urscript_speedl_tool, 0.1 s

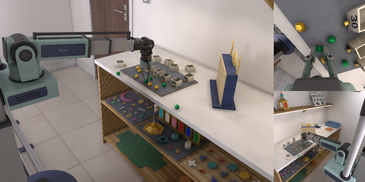R 61 764 1523, 0 100 0, 99 -1 17, 22. Base. Camera 801, 0 49 87, 100 -1 0

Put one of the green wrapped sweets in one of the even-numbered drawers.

speedl(in_tool([0.017, 0.023, -0.090, 0.00, 0.00, -0.09]), a=5)
rq_move(207)
set_base([0.000, 0.000, 0.00])
